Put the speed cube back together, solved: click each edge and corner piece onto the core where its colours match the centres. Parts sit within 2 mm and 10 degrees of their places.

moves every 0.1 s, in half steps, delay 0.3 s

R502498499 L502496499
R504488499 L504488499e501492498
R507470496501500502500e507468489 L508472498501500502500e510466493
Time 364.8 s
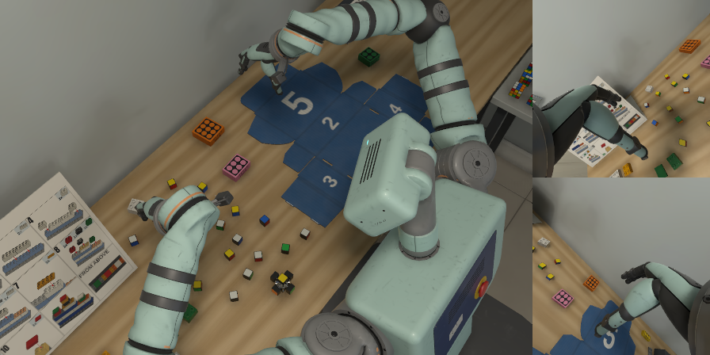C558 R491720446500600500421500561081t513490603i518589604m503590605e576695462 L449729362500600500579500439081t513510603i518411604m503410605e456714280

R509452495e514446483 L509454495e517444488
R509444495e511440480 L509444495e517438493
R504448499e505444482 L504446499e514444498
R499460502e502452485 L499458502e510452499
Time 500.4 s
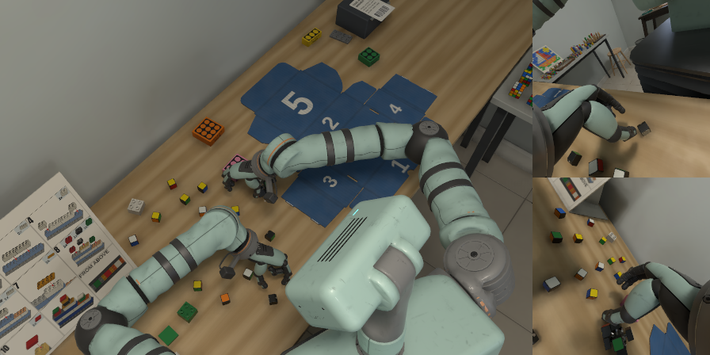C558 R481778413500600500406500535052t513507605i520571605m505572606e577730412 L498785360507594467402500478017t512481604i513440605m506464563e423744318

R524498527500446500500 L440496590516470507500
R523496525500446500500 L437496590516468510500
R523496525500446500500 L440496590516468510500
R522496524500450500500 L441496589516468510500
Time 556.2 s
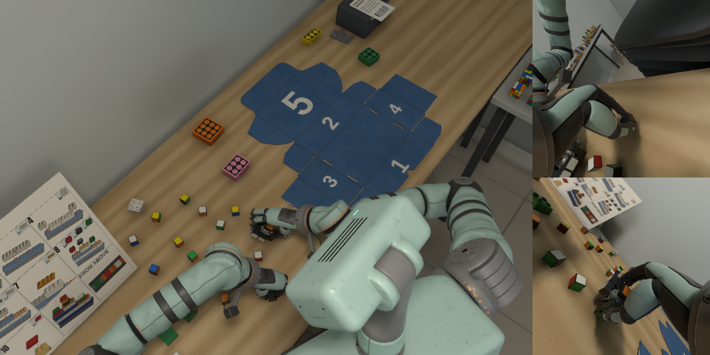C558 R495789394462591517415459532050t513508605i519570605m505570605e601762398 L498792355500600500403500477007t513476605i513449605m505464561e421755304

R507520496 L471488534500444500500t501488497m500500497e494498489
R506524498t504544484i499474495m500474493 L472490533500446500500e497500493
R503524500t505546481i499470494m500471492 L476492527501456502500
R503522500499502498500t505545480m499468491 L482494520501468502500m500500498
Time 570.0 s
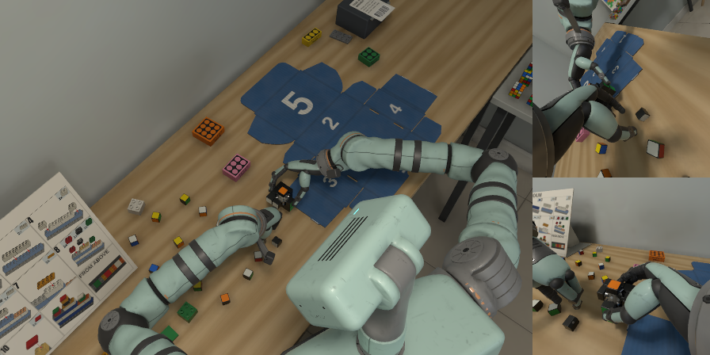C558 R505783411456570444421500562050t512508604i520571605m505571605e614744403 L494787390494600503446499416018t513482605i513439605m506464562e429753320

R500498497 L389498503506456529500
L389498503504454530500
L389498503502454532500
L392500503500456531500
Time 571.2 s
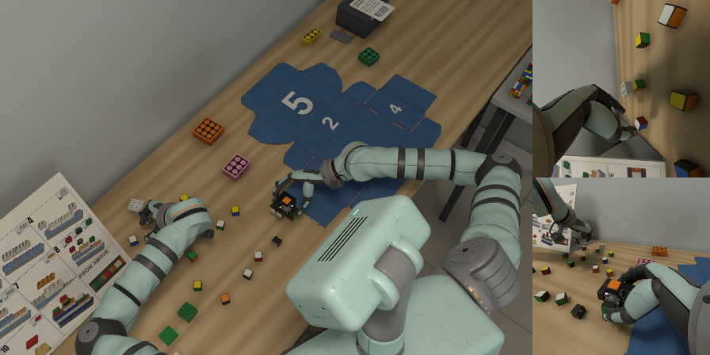C558 R507786408456571444421500562050t512508604i520571605m505571605e616745402 L423786391443578475540499408018t513482605i513439605m506464562e423748314

hold
hold
hold
R503498482503498500500 L496510495
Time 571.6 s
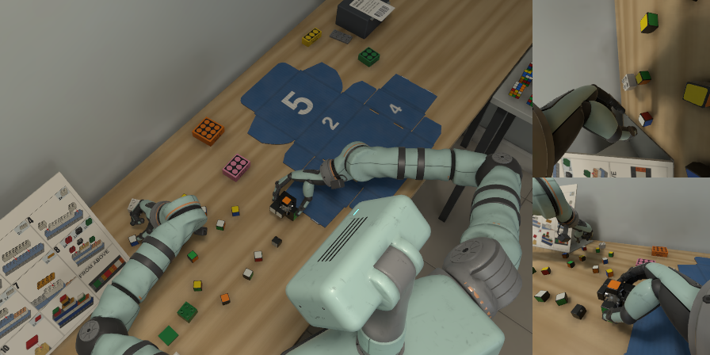C558 R507786408456571444421500562050t512508604i520571605m505571605e616745402 L419786391442576472543500410018t513482605i513439605m506464562e423748315

R505502465 L492522494500502500500
R502510455502498499500e502502499 L491530492
R496518451502498499500e496510498 L491534492t500497500i500502500
R490520459 L492530494t500495500i500504500
R485516469 L495520497t500495500i500504500
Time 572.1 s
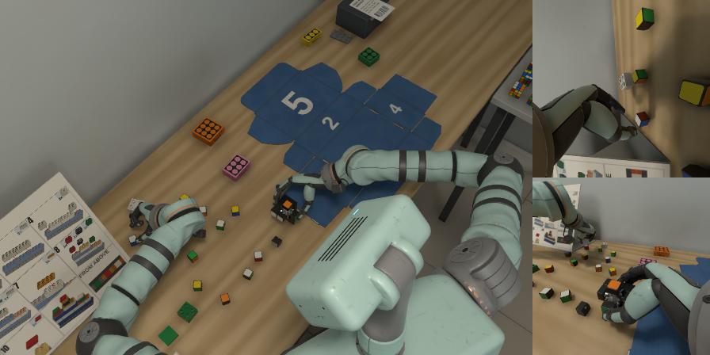C558 R507786404457571445421499561050t512508604i520571605m505571605e617745401 L418789391442576472543500410018t513482605i513439605m506464562e423749314

R487510477 L499508498t500495500i500504500
R490504482 Lt500496500i500504500
R493498485505498496500 L502498496t499496500i500504500
R493494488514498491500 Lt499495500i500505500
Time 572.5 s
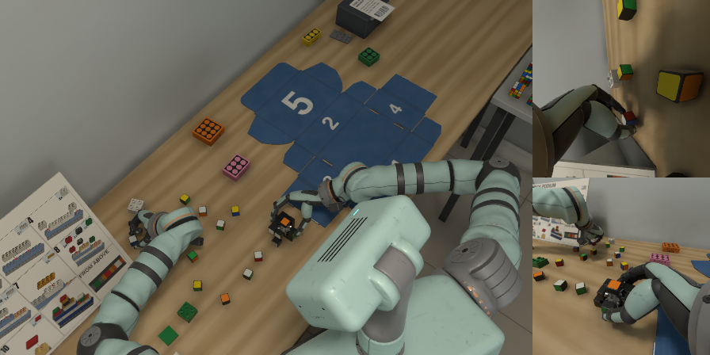C558 R505791396458572445420499560050t512508604i520571605m505571605e615748401 L416796390442576473542500409012t513478605i513442605m506464562e423751312

R491488486525500483500 L500494497t500499500i500501500
R489484483534500472500 L502486499500502500500t501495499i501505499
R486482480542500469500 L507470496500506500500t501491497i501509497m500500498
R485484479543500467500 L518458493500510500500t501489496i502511496m500500497e489480496
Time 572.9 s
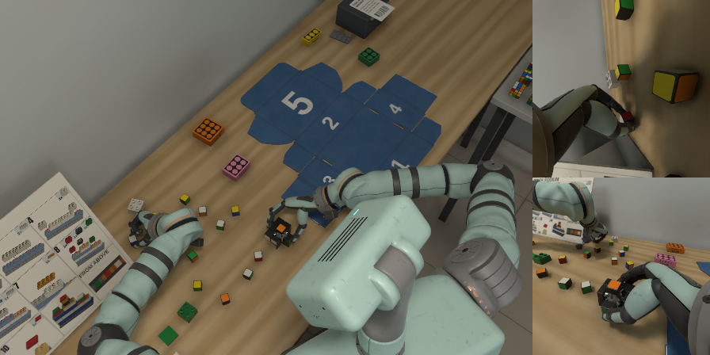C558 R503792393460576448420499559050t512508604i520571605m505571605e613751401 L417797390441576473542500409007t513474605i513446606m506464562e423751312

R484488477543500467500 L541462487500522500500e486482489
R484490477542500469500 L562474481500534500500t501488497i502511497m500500497e485490481
R488496482535500474500 L560486479500534500500t501488497m500500497
R491502486526500481500 L549494484500526500500
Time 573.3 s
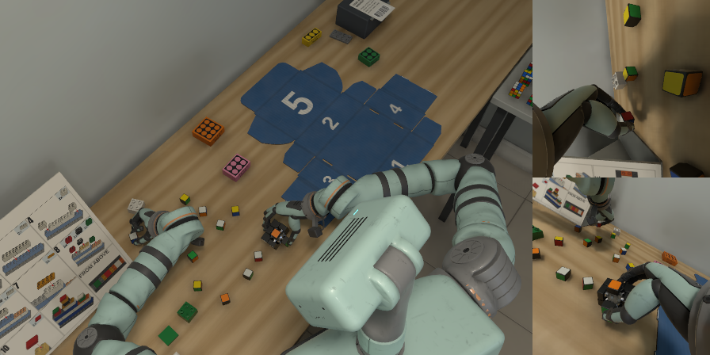C558 R501789390479594473420499560050t513508604i520571605m505571605e602749405 L418791389440576475538500408005t513473605i513447605m506464561e421749311

R496508493514502489500 L529496492500514500500m500500497
R500516497
R503518500 L500498500499500498500
R503520500 Lm500500498
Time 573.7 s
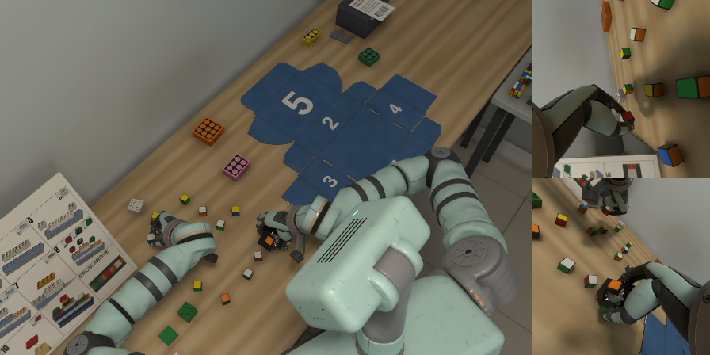C558 R499788387497600499420498560050t512508604i520571605m505571605e586748408 L431788386436576490515500401005t513473605i513447605m506463557e419747307

Rt505544485i498477496m500478494
R503520497t505545484
R503518497 Lm500499499
R503514497
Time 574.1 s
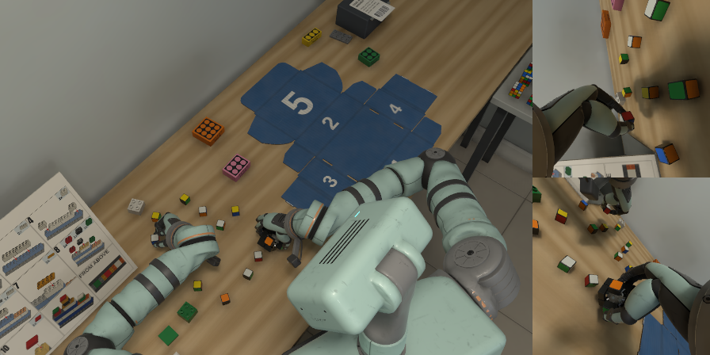C558 R498789387499600502420498560050t511508604i520571605m505571605e584748407 L432788386436577491514500401005t513473605i513447605m506463555e419747307

R503508497496500498500
R504500499494500499500
R509488505486500509500t506543485m499479494 L502496499
R512476511477498516500
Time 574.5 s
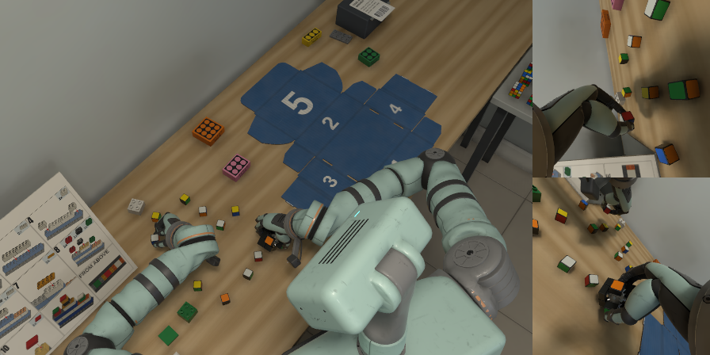C558 R498789387499600502420498560050t510509604i520571605m506571605e584748407 L432788386436577491514500401005t513473605i513447605m506463553e419747307

R509460524471498521500
R502454534471498524500t505542486i498478496 L503496497
R490464542480500516500
R483476542491500508500
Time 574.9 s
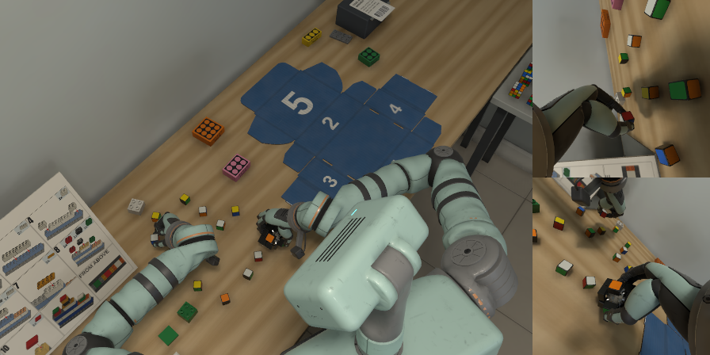C558 R499787388493599491420500560050t511508604i520571605m506571605e590747408 L431788386436577491514500401005t513473605i513447605m506462553e418747307

R486486524
R497494505
hold
hold
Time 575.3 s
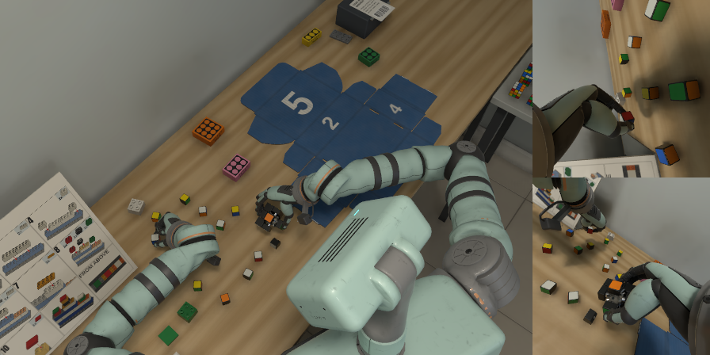C558 R497779397481595476420499560050t511508604i520571605m505571605e597743408 L432788386436577491514500401005t513473605i513447605m506462553e419747307

hold
hold
L500498500
R502500499 Lt502489497
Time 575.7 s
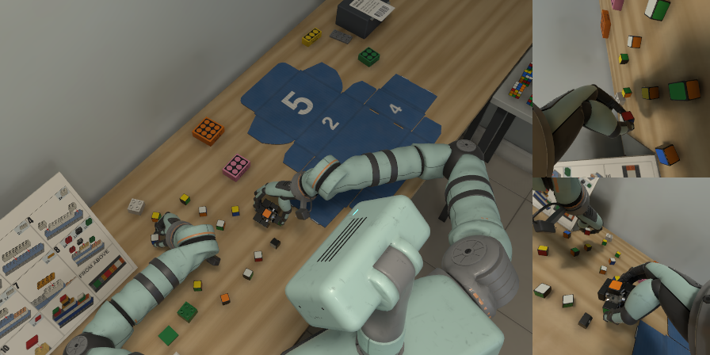C558 R497779397481595476420499560050t511508604i520571605m505571605e597742408 L432788386436577491514500401005t513473605i513447605m506462553e419747307

hold
hold
hold
R508502506492500506500 L502498499
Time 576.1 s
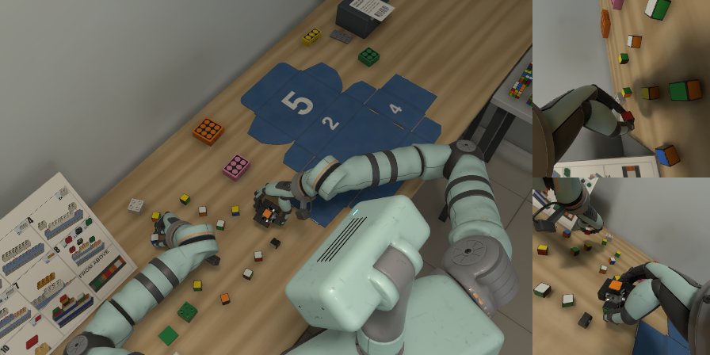C558 R497779398481595476420499560050t511508604i520571605m505571605e597743408 L432788386436577491514500401006t513473605i513447605m506462553e419747307

R517510515482500512500
R526516523472502520500
R530520527465502526500
R531522529466502525500
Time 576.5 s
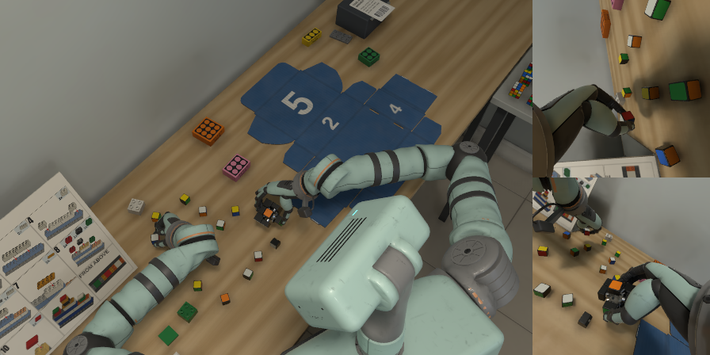C558 R498780399478593472420500560050t511508604i520571605m505571605e599743408 L431788386436577491514500401006t514473605i513447605m506462553e419747307

R526518525474502521500
R517510517483502514500
R510504510
R505502503t504542487m500480495
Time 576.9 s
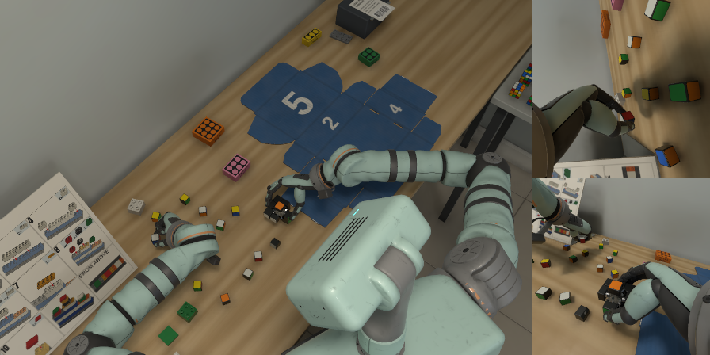C558 R503784404463579451420500561050t511508604i520571605m505571605e611747403 L432788386436577491514500401006t514473605i513447605m506462553e419748307

R503500500
hold
hold
hold
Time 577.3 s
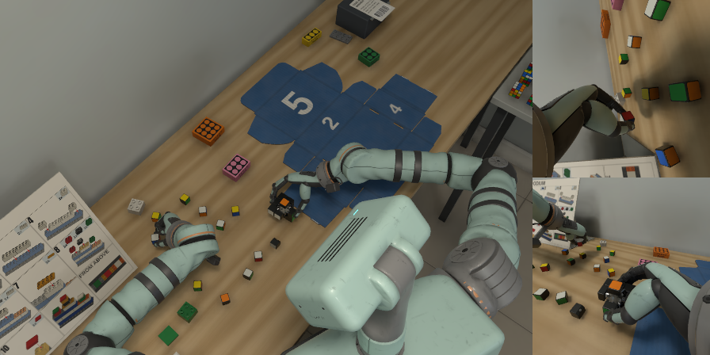C558 R505786406459574447421500561050t510508604i520571605m506571605e614748401 L432788386436577491514500401006t514473605i513447605m506462553e419748307

Rt504541487i499479497m499480495
hold
R500494497
hold
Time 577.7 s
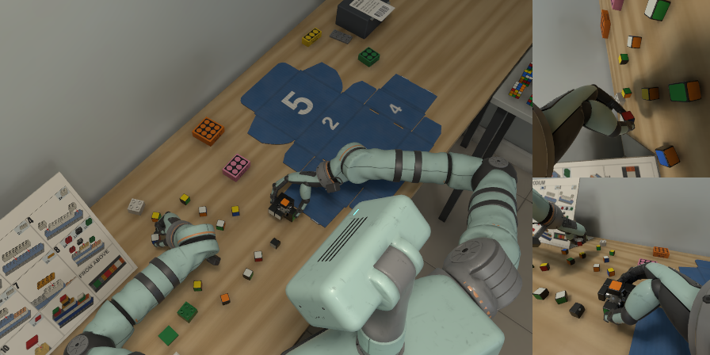C558 R505786406459574447421500561050t510508604i520570605m506571605e614748401 L432788386436577491514500401006t514473605i513447605m506462553e419748307

R500496497
Rt507540488i497480497
hold
R501498494
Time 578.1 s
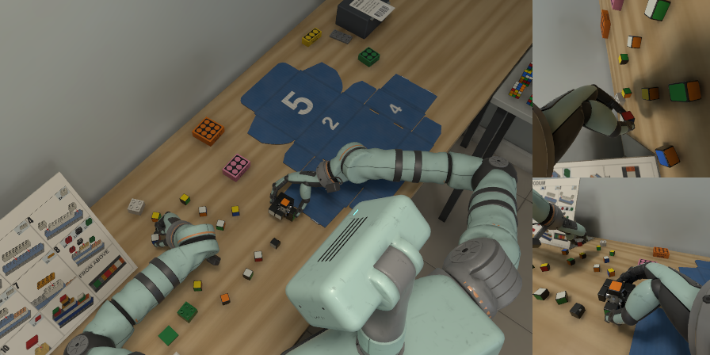C558 R505786406459574447421500561050t508509604i521570605m506572605e614748402 L432788386436577491514500401006t514473605i513447605m506462553e419748307

R503500482498502501500
R505502468497506500500t507541487i498479496
R503510456497508497500
R498516450496508495500
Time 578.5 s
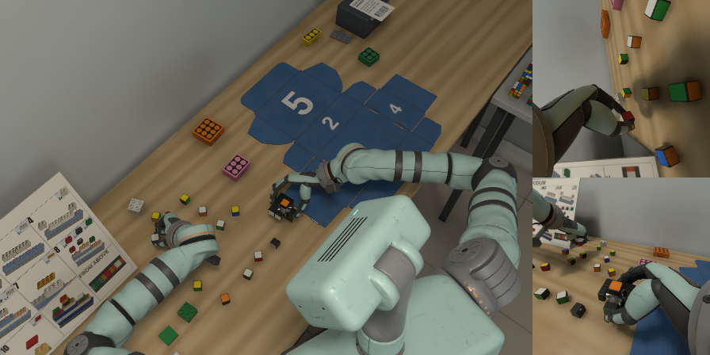C558 R505786406459574447421500561050t509509604i520571605m506571605e614748401 L432788386436577491514500401006t514473605i513447605m506462553e419748307

R492518458
R488516469
R488512479
R489506483
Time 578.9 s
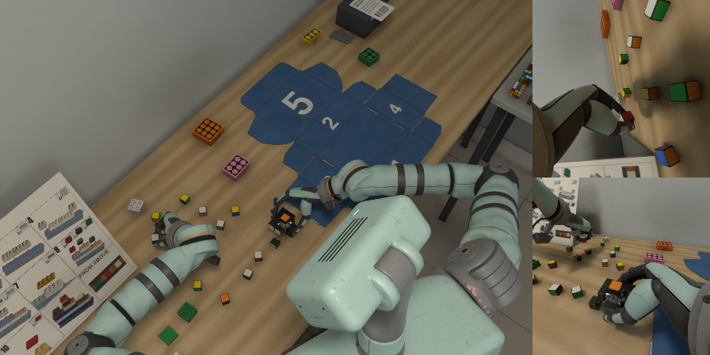C558 R505789396458574447424504565050t510508604i520571605m506571605e616751399 L432788386436577491514500401006t514473605i513447605m506462553e419748307

R491500486505500496500
R494494487511500491500
R493488485523500484500
R489484483534500475500
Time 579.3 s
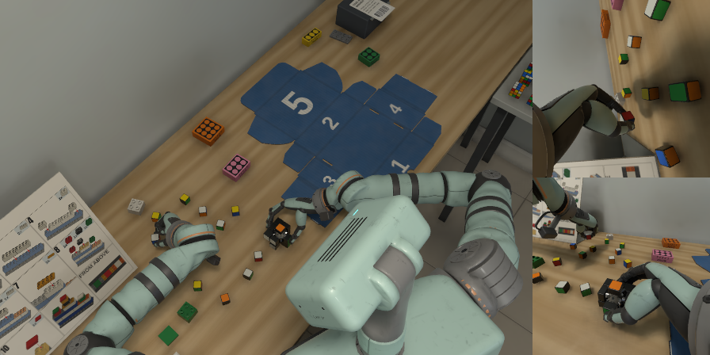C558 R503792392458574448424504565050t510508604i520571605m506571605e613756398 L432788386436577491514500401006t514473605i513447605m506462553e419748307

R486484480540500470500
R485486479542500469500
R485488479543500467500
R485490479543500470500
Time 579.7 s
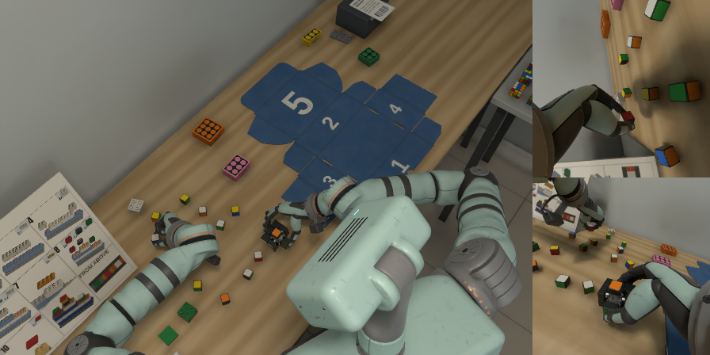C558 R501790390470588464425502566050t510508604i520571605m506571605e607756400 L432788386436577491514500401006t514473605i513447605m506462553e419748307

R489492483534500475500
R493494488523500481500
hold
R502498496503498497500
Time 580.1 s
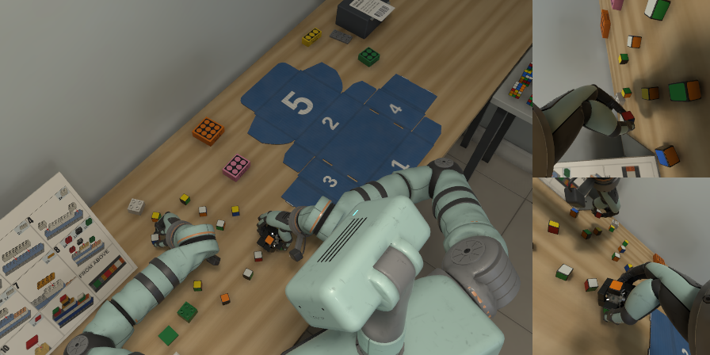C558 R498789386491599494425497566050t510508604i520571605m506571605e589754405 L432788386436577491514500401006t514473605i513447605m506462553e419748307

hold
hold
hold
hold
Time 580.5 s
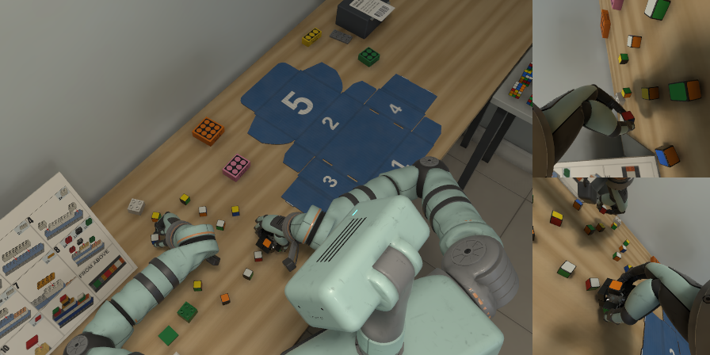C558 R498789386497600502425497566050t510508604i520571605m506571605e582753405 L432788386436577491514500401006t514473605i513447605m506462553e419748307

hold
R503500500
hold
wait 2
R502504499500502500500
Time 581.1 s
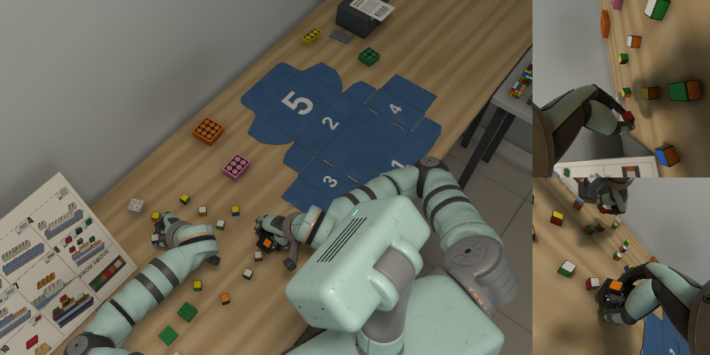C558 R498789386497600502425497566050t510508604i520571605m506571605e582753405 L432788386436577491514500401006t514473605i513447605m506462553e419748307

R502508499
R502514499
R502518499500502500500
R502522499
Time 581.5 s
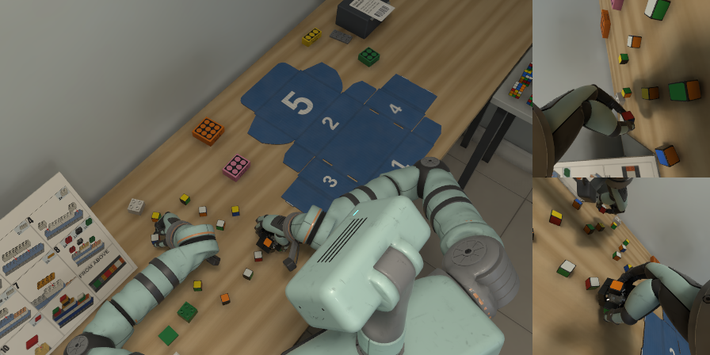C558 R498789386497600502425497566050t510508604i520570605m506571605e582753405 L432788386436577491514500401006t514473605i513447605m506462553e419748307

R500524497t507543486i498478497m499479495
R500522497
hold
hold
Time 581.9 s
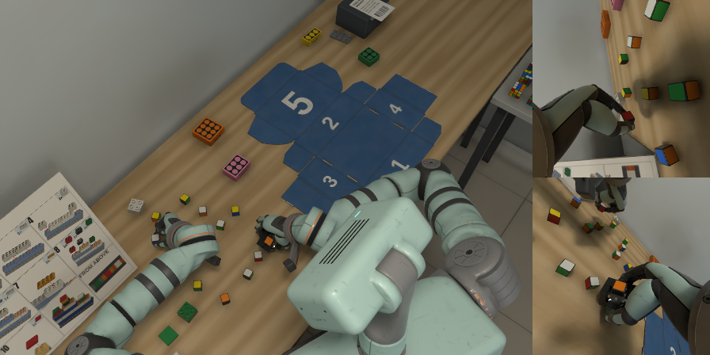C558 R498790386497600502426496567050t508508604i520570605m506571605e583754405 L432788386436577491514500401006t514473605i513447605m506462553e419748307

R501514494
R501506494
R501496494496500501500
R506484501488500507500
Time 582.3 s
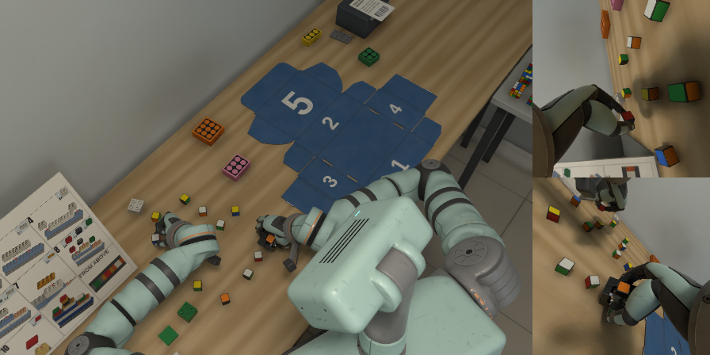C558 R498790386497600503426496567050t506509604i519570605m506572605e583755404 L432788386436577491514500401006t514473605i513447605m506462553e419748307

R508472509479498515500
R501456517472498520500t506546483i498476495m499477494
R492450525471498521500t506547482i498475495
R477460529481500515500e512478508
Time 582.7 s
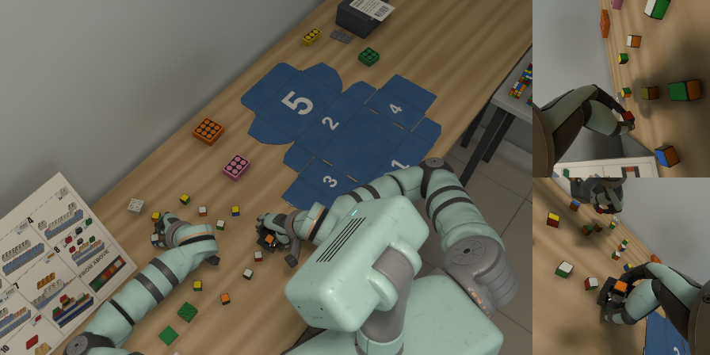C558 R498788387493600496426498567050t510508604i520571605m506571605e585754405 L431789386436577491514500401006t514473605i513447605m506462553e419748307

R469476525492500506500t506547482
R477488513497500503500t506546483i498476495
R493494504t506545484
Rt507543485i498478496m499478494 L503496497
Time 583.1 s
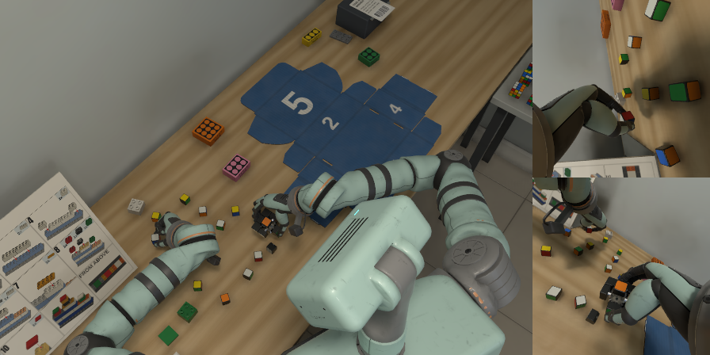C558 R495780392481596479425500566050t509509604i520570605m506572605e592749407 L432788386436577491514500401006t514473605i513447605m506462553e419747307

Rt507542487m499479495
R500498500t507540488i498480497m499480495 L502500499
R492496512t506539489 L502512499
R485494525 L503524497500502500500
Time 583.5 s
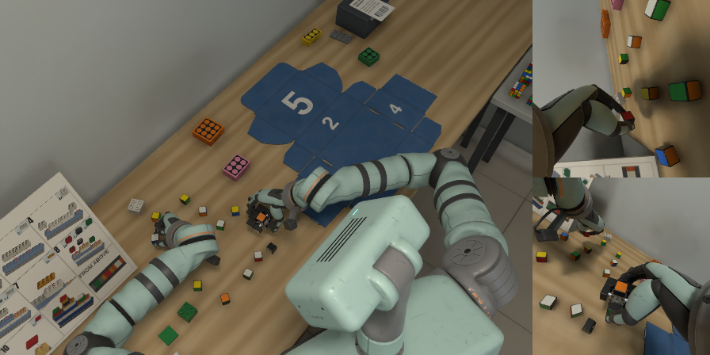C558 R492779393480596478425500566050t507509604i520570605m506572605e590748407 L432788386436577491514500401006t514473605i513447605m506462553e419747307

R482494532 L505530496
R484494531 L505530496501502502500t500492498i501509498
R491494518 L503520497t500497499i500503499
L502510499t500501500i500499500
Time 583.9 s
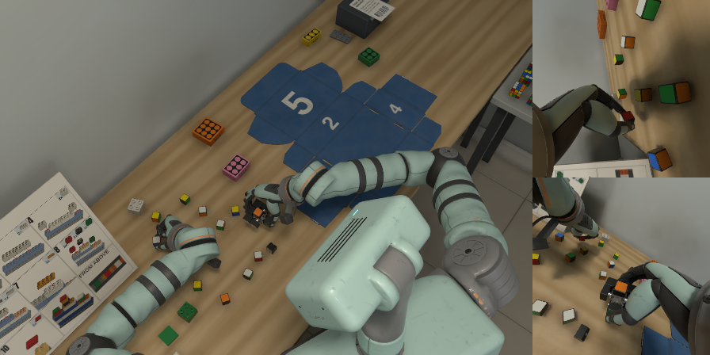C558 R490778397481596478425500566050t507509604i520570605m506572605e589748407 L432792386436577491513500401006t514473605i513447605m506462553e419749307

Rt507541488 Lt500501500i500499500
L503496497t500502500i500498500
L506484498t500502500i500498500
L510470500499500498500t500507500i500494500m500500501
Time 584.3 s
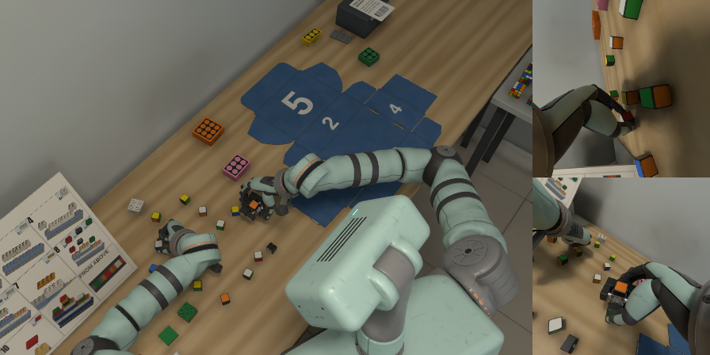C558 R488778401481596478425500566050t507508604i520570605m506572605e587747408 L432797386436576492512500401008t513474605i513445606m506462553e420751306

L516458500496506495500t500507500m500501505e492476509
L523456499491514492500i500497500m500502506
L532468498483526485500m499501506
L536480497478534479500m499500505
